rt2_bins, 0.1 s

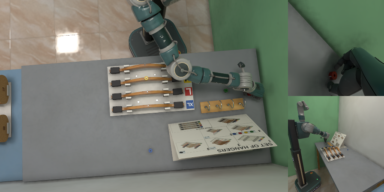R 614 215 795, 23 -10 -97, 37 93 0, 20, tips 15 23 124, 15 71 125, 7 43 74, -10 40 66, -21 39 60. Base. Camera 540 -372 2119, -12 5 -99, 44 90 -1

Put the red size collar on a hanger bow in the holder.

0 128 128 128 129 128 128 230 129 133 126 129 122 127 128 128 126 128 128 126 128 128 127 128 128 128
